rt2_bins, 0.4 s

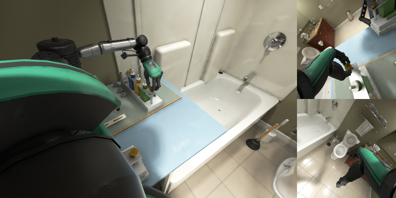R 423 -420 512, 0 0 -100, 100 0 0, 96, tips 15 -12 123, 21 106 124, 4 106 125, -13 107 122, -28 104 102. L 398 440 168, -2 0 -100, 1 100 0, 18, tips 15 -29 124, 24 -63 125, 6 -61 125, -10 -43 56, -22 -42 51. Base. Head 50 42. Camera 68 64 558, 46 57 -69, 76 -65 -2

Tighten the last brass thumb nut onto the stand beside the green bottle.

0 128 128 128 128 128 128 0 128 128 128 128 128 128 128 128 128 128 128 128 128 128 128 127 129 125 128 125 128 248 128 128 128 128 128 128 128 128 128 128 128 128 128 128 128 128 128 128 128 128
